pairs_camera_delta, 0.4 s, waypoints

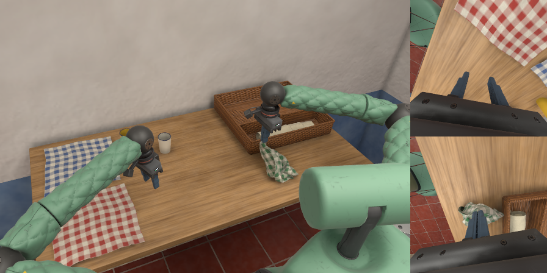R 234 9 1333, -3 78 63, -47 -57 68, 1. L -192 160 1204, 6 73 68, -73 -43 53, 43. Base. Camera 1019, 4 -78 -63

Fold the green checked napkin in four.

R: position x=-7 y=-37 z=-36 rotation rx=+0.1 ry=+0.6 rz=+0.3 grip=+1 | L: position x=+11 y=-11 z=-1 rotation rx=+5.8 ry=+6.9 rz=-3.8 grip=-1
